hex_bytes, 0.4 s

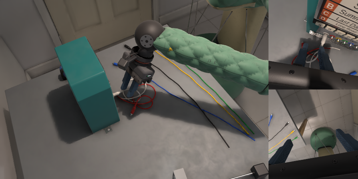R -163 503 961, 0 100 0, -30 0 95, 110. L -85 694 491, -40 88 -26, -56 -1 83, 27. Camera 797, -7 81 58, 100 9 0

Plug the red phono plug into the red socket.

8048008038008007FF0006F66E69B994A605534C14
